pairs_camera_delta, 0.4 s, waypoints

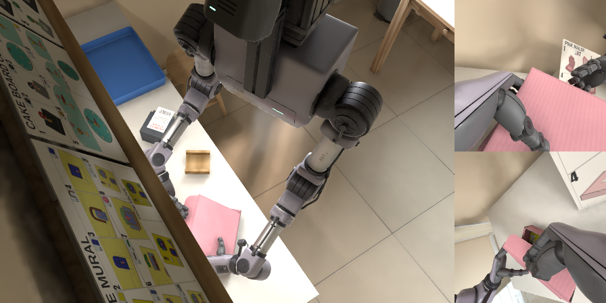R -156 221 1460, 76 60 -23, -37 70 61, 0, tips 12 41 121, 21 49 125, 5 51 126, -11 50 122, -29 51 109. L -78 333 1487, -39 -33 86, 89 -39 26, 96, tips 14 13 122, 25 -96 127, 5 -106 125, -16 -106 122, -40 -102 103. Base. Camera 1566, 2 -50 -87

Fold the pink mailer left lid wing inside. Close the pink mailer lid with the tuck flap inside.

R: position x=-1 y=+4 z=+7 rotation rx=+0.0 ry=-0.1 rz=+0.1 thumb thumb_x=+1 thumb_y=+2 thumb_z=-1 index index_x=+0 index_y=+1 index_z=+0 middle middle_x=+0 middle_y=-1 middle_z=-1 ring ring_x=-1 ring_y=+1 ring_z=+0 little little_x=+0 little_y=+2 little_z=+0 | L: position x=+21 y=+9 z=-30 rotation rx=-0.7 ry=-1.0 rz=+0.4 grip=-4 thumb thumb_x=-5 thumb_y=-6 thumb_z=+1 index index_x=+0 index_y=+4 index_z=+1 middle middle_x=+0 middle_y=+1 middle_z=+0 ring ring_x=+0 ring_y=+0 ring_z=+0 little little_x=+0 little_y=+0 little_z=+1 | base forward=+0 left=+0 turn_left=+0.0
